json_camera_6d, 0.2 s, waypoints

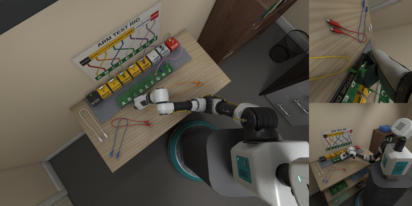R -90 -19 1052, -27 -31 91, -75 66 0, 11, tips 17 28 106, 17 65 108, 7 44 74, -10 40 66, -21 40 59. Base. Camera 1096, 1 -19 -98
{"arm": {"position": [-0.090, -0.019, 1.052], "rotation": [0.601, 0.685, 0.412, -0.752, 0.659, 0.002], "gripper": 0.011, "thumb": [0.017, 0.028, 0.106], "index": [0.017, 0.065, 0.108], "middle": [0.007, 0.044, 0.074], "ring": [-0.010, 0.040, 0.066], "little": [-0.021, 0.040, 0.059]}, "base": [0.000, 0.000, 0.000]}

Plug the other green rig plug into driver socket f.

{"arm": {"position": [-0.092, -0.022, 1.069], "rotation": [0.592, 0.676, 0.439, -0.750, 0.662, -0.007], "gripper": 0.011, "thumb": [0.017, 0.028, 0.107], "index": [0.017, 0.065, 0.108], "middle": [0.007, 0.044, 0.074], "ring": [-0.010, 0.040, 0.066], "little": [-0.021, 0.040, 0.059]}, "base": [0.000, 0.000, 0.000]}
